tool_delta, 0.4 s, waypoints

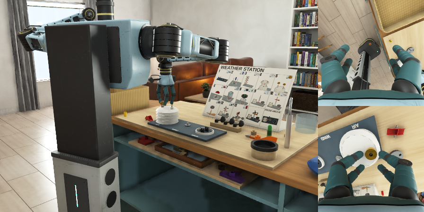R 29 310 1385, 0 100 -1, -45 1 89, 32, tips 19 -24 131, 19 24 131, -19 24 131, -19 -24 131. L -355 105 1517, 0 100 0, 94 0 33, 94, tips 19 55 131, 19 -55 131, -19 -55 131, -19 55 131. Base. Camera 1292, 0 23 97, 100 2 0

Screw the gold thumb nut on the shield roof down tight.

R500500500500500501476t500507500i500493500m500492500r500508500 L500500500500500500501t500501500i500500499r500500500 B500500500
